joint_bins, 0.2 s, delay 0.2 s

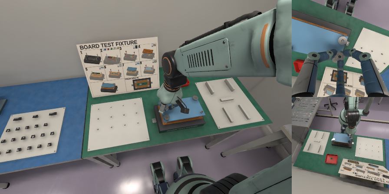R joints -11 -5 128 -2 46 -65, 307 62 152, -1 1 -100, 22 98 1, 20, tips 0 -19 145, 14 9 145, -16 10 145. Torso joints 165. Base. Head -10 56. Camera 50 198 643, 55 -10 -83, -17 -98 0

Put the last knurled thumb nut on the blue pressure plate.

164 127 131 138 128 27 10 128 128 128 128 128 128 128 128 128 128 128 128 128 128 128
